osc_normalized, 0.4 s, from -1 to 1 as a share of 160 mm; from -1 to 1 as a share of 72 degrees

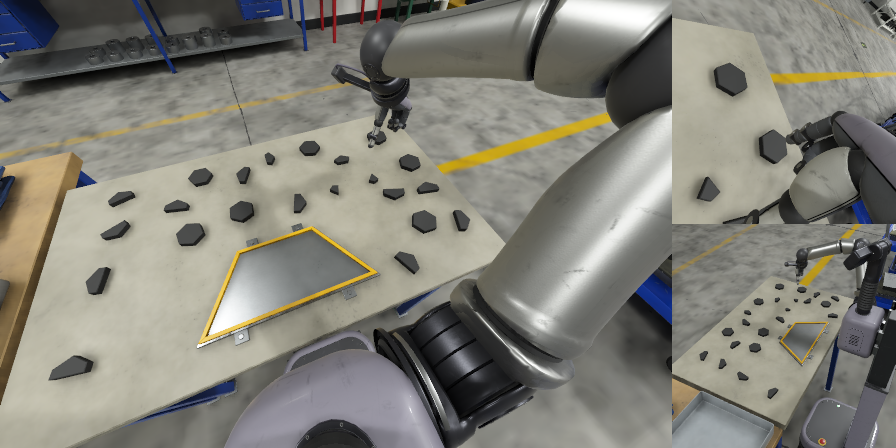R 493 -289 143, -5 10 -99, 44 -89 -12, 60, tips 13 -11 103, 12 87 104, 5 37 62, -9 34 56. Base. Head -21 58. Camera 115 -27 472, 50 -19 -85, -36 -93 0

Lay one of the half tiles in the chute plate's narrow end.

[-0.379, -0.405, -0.224, -0.068, -0.014, -0.325, -0.49, 0.000, 0.000, 0.000, 0.000, 0.000, 0.000, 0.000, 0.000, 0.000, 0.000, 0.000, 0.000, 0.000, 0.000, 0.000, 0.000, 0.000]
